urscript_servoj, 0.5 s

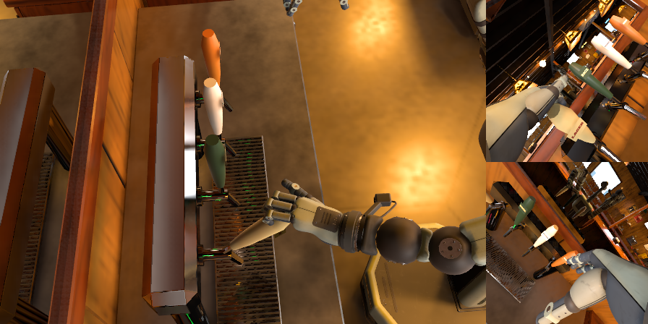R joints 153 -1 -2 28 -42 -87 42, 544 -148 1520, 0 0 -100, 100 0 0, 81, tips 13 -10 103, 18 89 104, 3 90 105, -11 90 102. L joints 160 12 -6 95 -29 3 -22, 637 190 1357, 56 -25 -79, -72 32 -62, 0, tips 54 -81 67, 19 -68 88, 4 -73 94, -12 -68 89. Torso joints 836. Camera 693 546 2136, 1 -52 -85, -100 6 -5
servoj([2.6686, -0.0128, -0.0317, 0.4882, -0.7363, -1.5210, 0.7335]) # right
rq_move(0) # right
set_thumb([0.013, -0.010, 0.103]) # right
set_index([0.018, 0.089, 0.104]) # right
set_middle([0.003, 0.090, 0.105]) # right
set_ring([-0.011, 0.090, 0.102]) # right
servoj([2.7990, 0.2155, -0.1063, 1.6537, -0.5116, 0.0452, -0.3802]) # left
rq_move(255) # left
set_thumb([0.054, -0.081, 0.067]) # left
set_index([0.019, -0.068, 0.088]) # left
set_middle([0.004, -0.073, 0.094]) # left
set_ring([-0.012, -0.068, 0.089]) # left
set_torso([0.836])

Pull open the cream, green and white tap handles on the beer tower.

servoj([2.6627, -0.0118, -0.0300, 0.4818, -0.7303, -1.5232, 0.7278]) # right
servoj([2.7849, 0.1379, -0.0258, 1.5243, -0.4125, 0.0470, -0.2388]) # left
set_thumb([0.054, -0.081, 0.066]) # left
set_middle([0.004, -0.070, 0.093]) # left
set_ring([-0.011, -0.066, 0.088]) # left
